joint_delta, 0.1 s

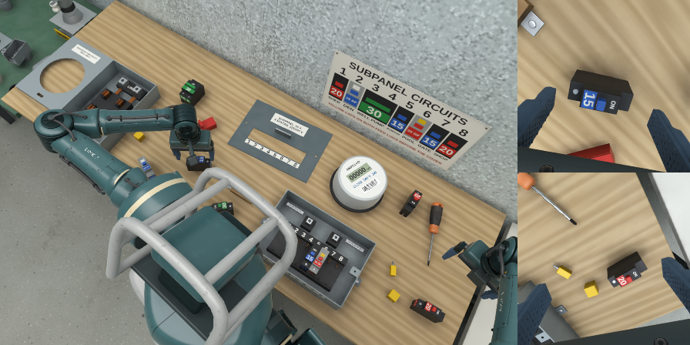R joints 119 48 -125 79 -69 82 26, 529 -346 1022, 0 0 -100, -4 -100 0, 110. L joints 82 107 -93 138 84 -82 -101, 240 394 920, -1 0 -100, -74 67 1, 92. Torso joints 391. Base. Camera 26 -137 1977, 28 31 -91, 76 -65 1

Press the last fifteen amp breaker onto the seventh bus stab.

L480487477488473533505500
